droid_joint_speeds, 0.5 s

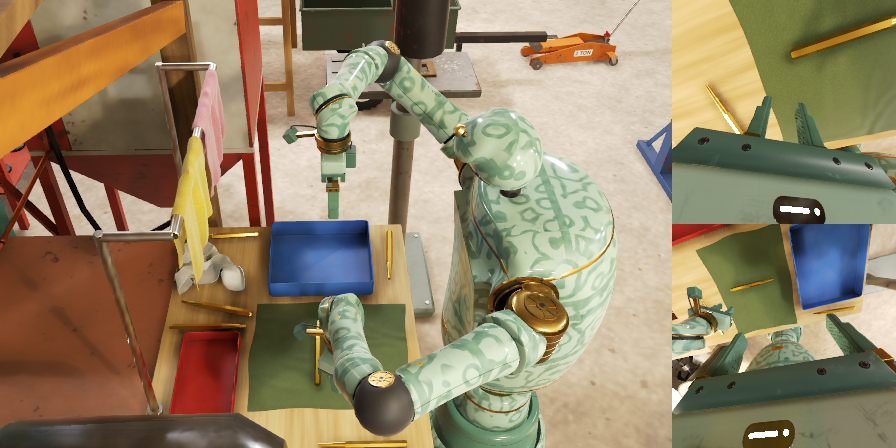R joints 136 27 -95 99 -95 119 -147, 401 -92 370, 0 0 -100, 0 -100 0, 110. L joints 106 38 -116 122 109 -81 76, 386 147 63, -1 -1 -100, -50 -87 1, 33. Torso joints 330. Base. Camera 403 972 1235, -1 -75 -66, -100 1 0

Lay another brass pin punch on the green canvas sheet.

[0.00, 0.00, 0.00, 0.00, 0.00, 0.00, 0.00, 0.00, 0.11, 0.45, -0.17, 0.30, -0.11, -0.01, 0.47, 0.69, 0.000, 0.000, 0.000, 0.000]
